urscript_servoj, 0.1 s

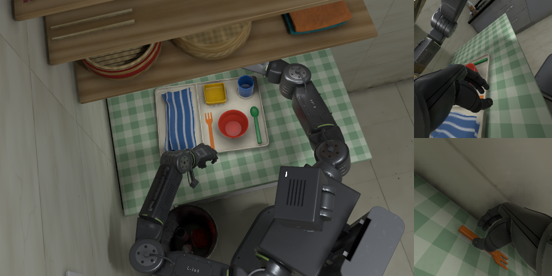R joints 71 46 -69 60 40 -72 66, 666 -449 811, 2 -2 -100, 66 -75 3, 24, tips 12 21 105, 20 57 105, 5 57 105, -8 34 56, -18 33 51. L joints 98 24 -101 101 123 -51 -46, 417 -54 878, -1 -2 -100, 33 94 -3, 17, tips 13 -25 104, 20 -54 106, 5 -54 105, -8 -34 56, -18 -32 50. Torso joints 599. Base. Camera 103 282 2277, 24 -27 -93, -84 -54 -6
servoj([1.2476, 0.8023, -1.2070, 1.0491, 0.7011, -1.2496, 1.1561]) # right
rq_move(179) # right
set_thumb([0.012, 0.021, 0.105]) # right
set_index([0.020, 0.057, 0.105]) # right
set_middle([0.005, 0.057, 0.105]) # right
set_ring([-0.008, 0.034, 0.056]) # right
set_little([-0.018, 0.033, 0.051]) # right
servoj([1.7187, 0.4233, -1.7715, 1.7607, 2.1491, -0.8827, -0.7978]) # left
rq_move(201) # left
set_thumb([0.013, -0.025, 0.104]) # left
set_index([0.020, -0.054, 0.106]) # left
set_middle([0.005, -0.054, 0.105]) # left
set_ring([-0.008, -0.034, 0.056]) # left
set_little([-0.018, -0.032, 0.050]) # left
set_torso([0.599])
set_base([0.000, 0.000, 0.0000])

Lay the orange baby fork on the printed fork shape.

servoj([1.2224, 0.7974, -1.2090, 1.0423, 0.6905, -1.2267, 1.1724]) # right
set_ring([-0.008, 0.034, 0.055]) # right
set_little([-0.018, 0.033, 0.050]) # right
rq_move(202) # left
set_thumb([0.013, -0.024, 0.104]) # left
set_ring([-0.009, -0.034, 0.055]) # left
set_base([0.000, 0.000, -0.0001])
